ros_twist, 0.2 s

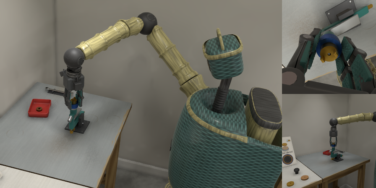R 684 -6 187, 0 0 -100, -69 -72 0, 39. Camera 244 1119 1033, 10 -84 -54, -97 -20 13

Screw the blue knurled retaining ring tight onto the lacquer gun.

twist: {linear: {x: 0.000, y: 0.000, z: 0.000}, angular: {x: 0.00, y: -0.02, z: -1.98}}
gripper: {position: 0.000}
